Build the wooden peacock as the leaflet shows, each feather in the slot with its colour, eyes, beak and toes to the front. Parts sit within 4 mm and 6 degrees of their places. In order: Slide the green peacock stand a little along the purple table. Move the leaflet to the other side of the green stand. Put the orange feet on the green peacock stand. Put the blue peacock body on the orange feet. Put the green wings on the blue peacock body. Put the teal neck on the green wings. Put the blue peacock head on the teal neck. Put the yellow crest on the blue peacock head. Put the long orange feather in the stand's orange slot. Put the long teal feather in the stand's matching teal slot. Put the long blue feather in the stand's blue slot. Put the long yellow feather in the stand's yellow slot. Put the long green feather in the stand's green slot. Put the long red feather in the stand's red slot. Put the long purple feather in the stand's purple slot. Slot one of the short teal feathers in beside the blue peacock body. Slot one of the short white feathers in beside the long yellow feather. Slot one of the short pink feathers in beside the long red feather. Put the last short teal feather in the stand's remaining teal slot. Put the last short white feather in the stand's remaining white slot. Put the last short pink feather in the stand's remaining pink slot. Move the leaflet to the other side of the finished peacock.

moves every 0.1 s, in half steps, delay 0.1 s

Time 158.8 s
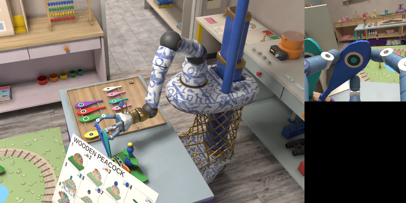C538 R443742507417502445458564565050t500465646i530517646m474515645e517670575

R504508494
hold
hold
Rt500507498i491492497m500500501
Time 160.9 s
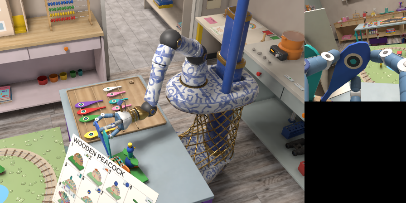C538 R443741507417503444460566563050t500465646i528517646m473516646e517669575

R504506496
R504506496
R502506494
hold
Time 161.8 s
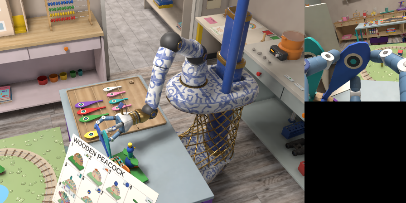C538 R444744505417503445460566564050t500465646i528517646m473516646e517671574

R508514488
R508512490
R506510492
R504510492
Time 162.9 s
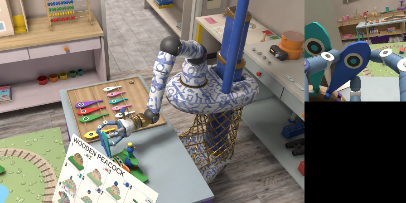C538 R446747503417503445460566564050t500465646i529517646m473516646e517674571

Rt500499500i501501500m498501500
Rt500498500i501501500m498501500
Ri501500500m498501500
hold
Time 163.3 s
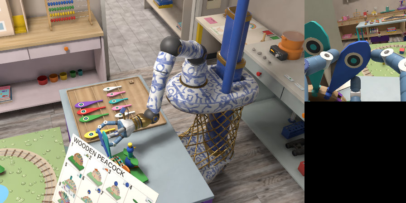C538 R446747502417503445460566564054t500463647i530518647m472517646e517674571

hold
hold
R504500504
R508500508500498498500
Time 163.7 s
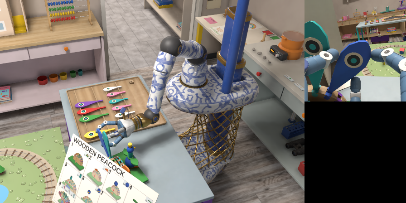C538 R446747503417503445460566564055t500463647i531518647m471518646e517674571

R514502516506496488500
R516504528512494474500i501500500
R512512540520492460500m498501500
R503522548527490448500i501501500
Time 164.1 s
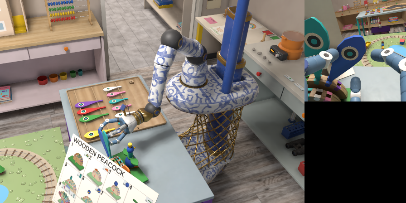C538 R449750508422522442469566568056t500463647i531518647m470518646e518665579

R491530554533490442500i501501500m498501500
R477534558537490442500m498500500
R465534554537494442500
R457532549535502444500
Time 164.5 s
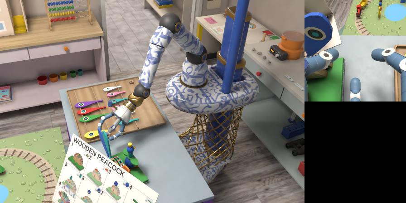C538 R445758520444565449490556582058t500463647i532519647m468518646e515656593

R455532545529512444500
R455530541525524442500e478542464
R456526535525534446500e473558456
R458522533525540450500e463572456
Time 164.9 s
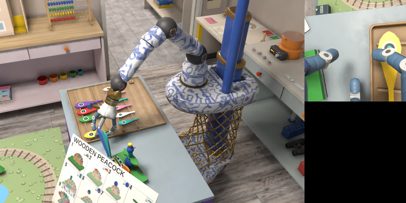C538 R436765530471591471524537590059t500463647i532519647m468518646e510664587

R464518530523540458500
R468516526522536464500
R476512520520532470500
R482510516516526478500
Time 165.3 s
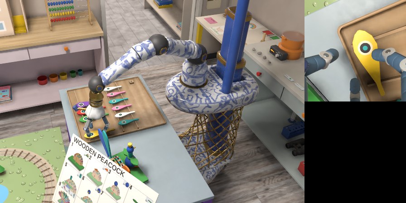C538 R429769536493599492555510583059t500463647i532519647m468518646e500682580

R488506510512518486500
R492504506508512492500
R498502504504506496500
R500500502
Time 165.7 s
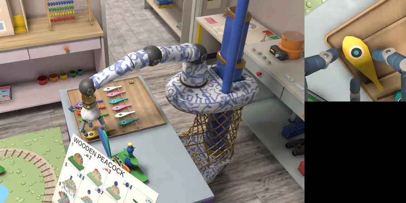C538 R428770538500600499564501577059t500463647i532519647m468518646e496691580

hold
hold
R500504500t500498500i502501500m498501500
R500512500
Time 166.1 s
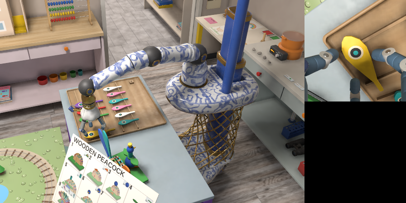C538 R427770538500600499564501577059t500462647i532519647m467518646e495692580

R500524500
R500532500
R500526500
R498516500
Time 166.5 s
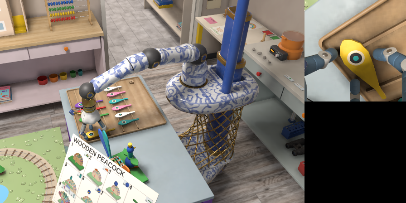C538 R427776538500600499564500577062t500461647i534520647m466519646e495694579

R500506500
hold
hold
hold
Rt500505500i496497500m504498500
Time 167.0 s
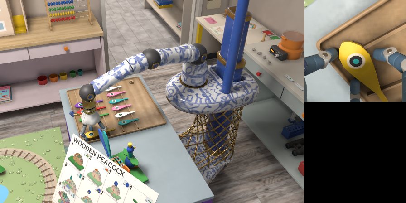C538 R427777538500600499564501577062t500461647i534520647m466519646e495695579

hold
Rt500505500i496497500
Rt500505500i495498500m504498500
Rt500500499i499500500
Rt500499500m504498501
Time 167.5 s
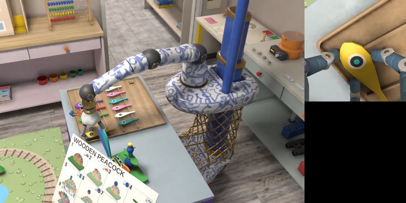C538 R427777538500600499564501577053t500466647i530518647m470517646e495695579

Rt500504499i496497498m502499499
Rt500508499i491494497m506497498
R500498500
R500492500
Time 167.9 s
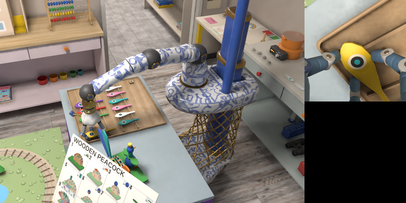C538 R427777538500600499564501577050t500468647i530518646m472515646e495695579

R500484500
R500478500m505499499
R500474500
R500472502
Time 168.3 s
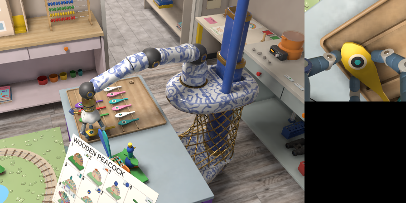C538 R427773537500600499564501577049t500468647i530518646m473515646e495693580

R500472502
R500476500
R500484500m505500499
hold
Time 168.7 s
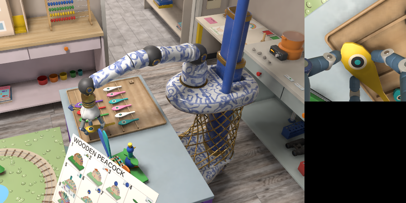C538 R427768538500600499564501577049t500468647i530518646m473515646e496691580

hold
hold
R502488494496498502500
R502474486490496508500m505501499
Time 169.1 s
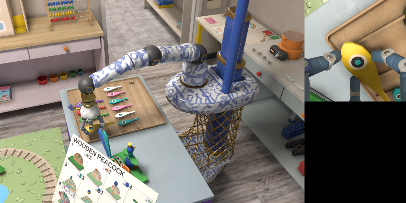C538 R427767537500600498563502577049t500468647i530518647m473515646e496690580

R508454476482494516500
R514436466476492522500
R525422456468490528500
R533414448464486534500
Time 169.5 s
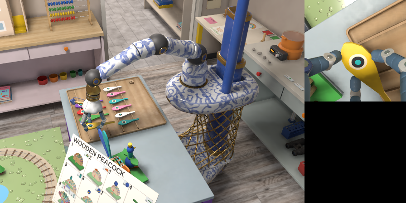C538 R430754529485597479557526578049t500468647i530518647m473516646e506671583

R543412443462482538500
R553416439462480540500
R561422435463482544500
R565428429465486546500
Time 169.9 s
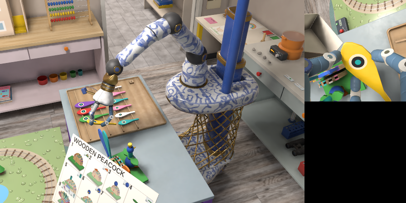C538 R441735515462578450533562572049t500468647i530518647m473516646e521652593

R567438423467490548500
R569446419471494550500
R571456413475498554500
R569466403477502556500
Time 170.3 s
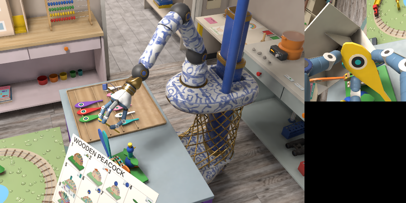C538 R455722497441547434502582558049t500468647i530518647m473516646e529647595

R563482397481508558500
R557498395487512560500
R549516397495514558500
R537530406503516552500
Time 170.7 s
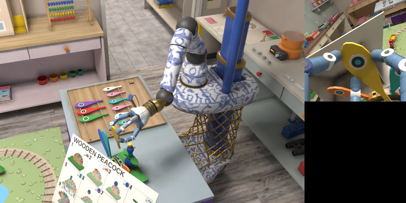C538 R467720475423512437470580552049t500468647i530518647m473516646e536660574

R525536426508514538500
R515536450510510524500e525576440
R506530474508504512500
R502522492
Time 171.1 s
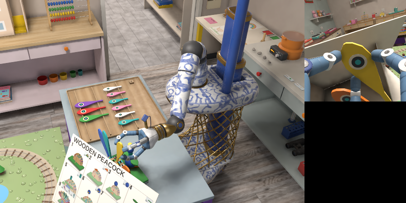C538 R471727464417501444460569560049t500468647i530518647m473516646e540676561

R496512500
R496508502498500500500
hold
hold
